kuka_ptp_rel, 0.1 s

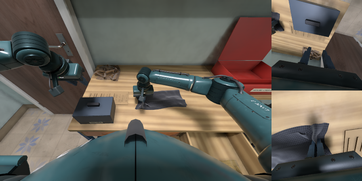R joints 69 19 -88 85 71 -84 64, 462 -41 794, 0 0 -100, -6 100 0, 5. L joints 99 68 -91 131 76 -83 64, 418 250 996, 40 0 -92, 0 100 0, 38. Torso joints 372. Base. Head 0 49. Camera 107 0 1298, 66 0 -75, 0 -100 0

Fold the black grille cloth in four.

R: PTP_REL {A1 0.00, A2 0.10, A3 0.01, A4 0.05, A5 0.00, A6 0.01, A7 -0.04}
R: GRIP(5.7)
